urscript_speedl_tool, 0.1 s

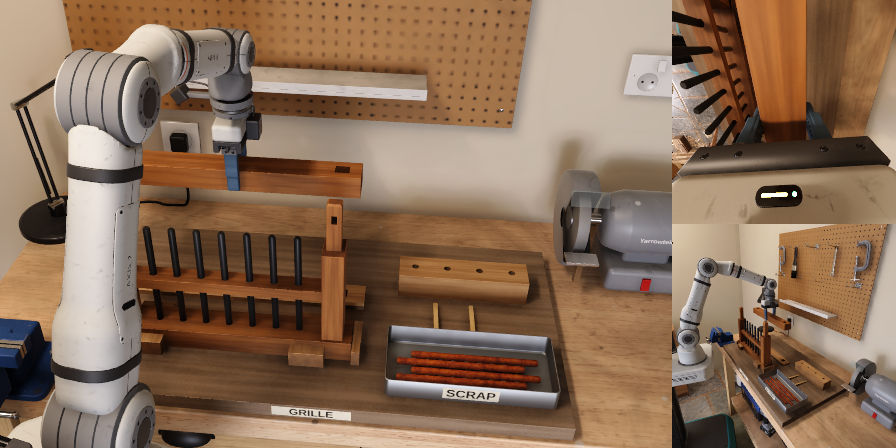R -162 710 1138, 0 100 0, 10 0 100, 50. Camera 1001, 1 58 81, 100 -1 0

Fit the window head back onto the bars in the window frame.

speedl(in_tool([-0.002, -0.081, -0.222, 0.00, 0.00, 0.00]), a=5)
rq_move(163)
